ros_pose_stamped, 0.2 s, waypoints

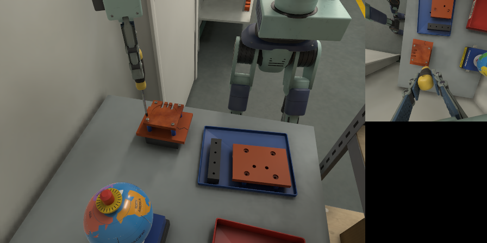R 476 -418 278, 1 -1 -100, 94 34 0, 31. Base. Camera 902 -241 589, -65 -12 -75, -15 99 -3
pose: {position: {x: 0.4763, y: -0.4176, z: 0.2779}, orientation: {x: 0.574, y: 0.819, z: -0.001, w: 0.004}}
gripper: {position: 0.0306}
base: {forward: 0.0000, left: 0.0000, turn_left: 0.000}

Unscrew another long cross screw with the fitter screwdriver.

pose: {position: {x: 0.4677, y: -0.4165, z: 0.2833}, orientation: {x: 0.688, y: 0.726, z: -0.001, w: 0.004}}
gripper: {position: 0.0219}
base: {forward: -0.0001, left: 0.0000, turn_left: 0.000}
